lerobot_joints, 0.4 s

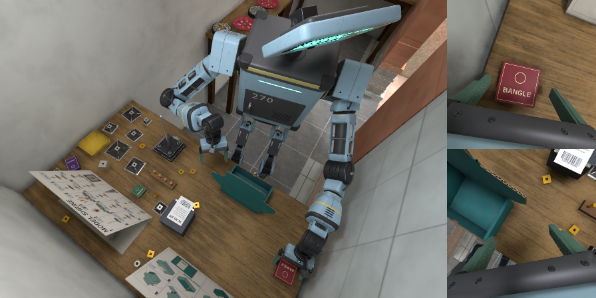R joints 42 44 -43 136 44 -98 34, 362 -178 160, 29 16 -94, 49 -87 1, 99. L joints 64 19 -40 48 40 -59 5, 680 268 41, 44 -9 -89, -17 -99 2, 110. Torso joints 486. Base. Camera 832 -32 1116, -49 -11 -86, -32 95 6
{"right_j1.pos": 41.9, "right_j2.pos": 43.6, "right_j3.pos": -43.4, "right_j4.pos": 136.1, "right_j5.pos": 43.8, "right_j6.pos": -98.0, "right_j7.pos": 34.0, "right_grip.pos": 90, "left_j1.pos": 64.4, "left_j2.pos": 18.7, "left_j3.pos": -40.1, "left_j4.pos": 47.9, "left_j5.pos": 39.5, "left_j6.pos": -58.7, "left_j7.pos": 4.6, "left_grip.pos": 100, "t1.pos": 485.5, "forward.pos": 0.0, "left.pos": 0.0, "turn_left.pos": 0.0}

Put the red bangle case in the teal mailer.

{"right_j1.pos": 41.9, "right_j2.pos": 43.6, "right_j3.pos": -43.4, "right_j4.pos": 136.1, "right_j5.pos": 43.8, "right_j6.pos": -98.0, "right_j7.pos": 34.0, "right_grip.pos": 90, "left_j1.pos": 64.6, "left_j2.pos": 16.8, "left_j3.pos": -40.0, "left_j4.pos": 42.4, "left_j5.pos": 39.7, "left_j6.pos": -54.9, "left_j7.pos": 2.3, "left_grip.pos": 91, "t1.pos": 485.6, "forward.pos": 0.0, "left.pos": 0.0, "turn_left.pos": 0.0}
